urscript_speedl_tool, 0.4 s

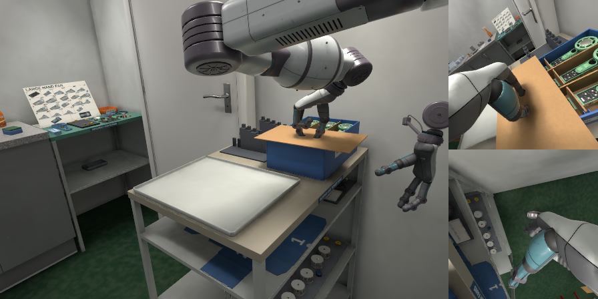R 504 448 810, -81 58 -11, 58 81 -9, 119, tips 21 -14 152, 30 130 154, 6 130 155. L 265 285 916, -2 100 2, 80 3 -59, 16, tips 21 -33 153, 23 -84 155, 9 -55 93. Base. Camera 1237, -2 33 94, 100 7 0

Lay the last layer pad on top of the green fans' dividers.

speedl(in_tool([0.000, 0.000, 0.000, 0.00, 0.00, 0.00]), a=5) # right
rq_move(0) # right
set_thumb([0.000, 0.000, 0.000]) # right
set_index([0.000, 0.000, 0.000]) # right
set_middle([0.000, 0.000, 0.000]) # right
speedl(in_tool([0.000, 0.000, 0.000, 0.00, 0.00, 0.00]), a=5) # left
rq_move(233) # left
set_thumb([0.001, -0.015, 0.000]) # left
set_index([0.001, 0.013, 0.000]) # left
set_middle([0.000, 0.000, 0.000]) # left
set_base([0.000, 0.000, 0.000])
